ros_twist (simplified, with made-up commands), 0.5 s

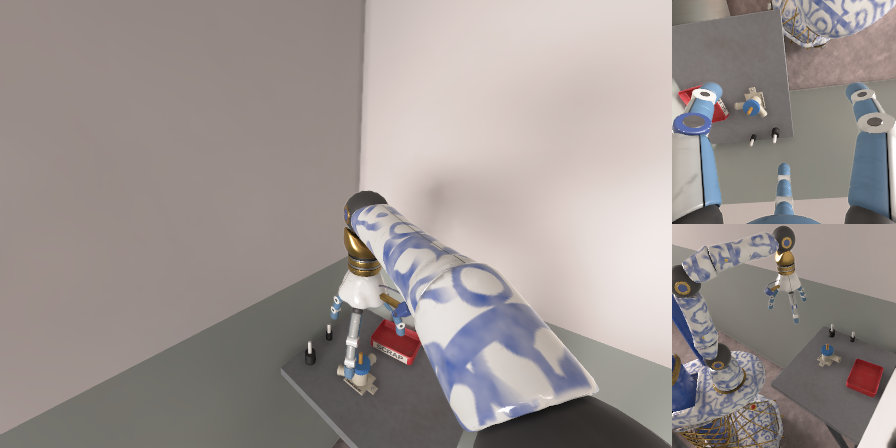R 396 18 1118, 0 0 -100, 0 100 0, 142, tips 0 -82 147, 71 41 147, -71 41 147. Base. Head -10 19. Camera 33 136 1481, 93 -17 -33, -18 -98 0

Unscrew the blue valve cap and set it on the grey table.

twist: {linear: {x: -0.001, y: 0.000, z: 0.000}, angular: {x: 0.00, y: 0.00, z: 0.00}}
gripper: {position: 0.142}
thumb: {thumb_x: 0.000, thumb_y: 0.000, thumb_z: 0.000}
index: {index_x: 0.000, index_y: 0.000, index_z: 0.000}
middle: {middle_x: 0.000, middle_y: 0.000, middle_z: 0.000}
cmd_vel: {linear: {x: 0.028, y: 0.025}, angular: {z: -0.064}}
head: {pan: 0.00, tilt: 0.00}
